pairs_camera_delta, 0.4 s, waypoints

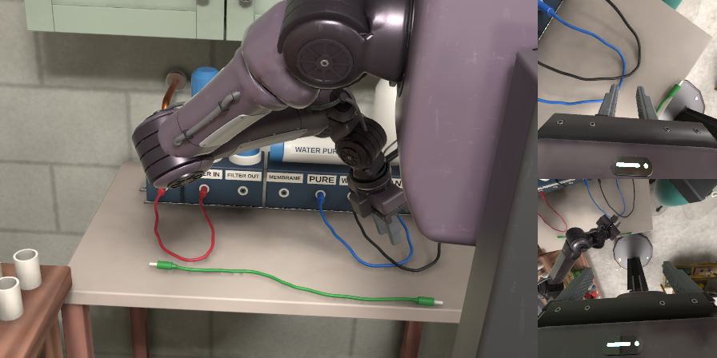R 288 -324 906, -4 90 44, 99 10 -10, 110. L 217 96 1177, 33 74 59, 46 42 -78, 28. Base. Camera 686, 4 -90 -44

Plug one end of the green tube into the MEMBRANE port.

R: position x=+0 y=+0 z=+0 | L: position x=+45 y=+45 z=-66 rotation rx=-1.1 ry=+22.9 rz=+10.9 | base forward=+0 left=+0 turn_left=+0.0
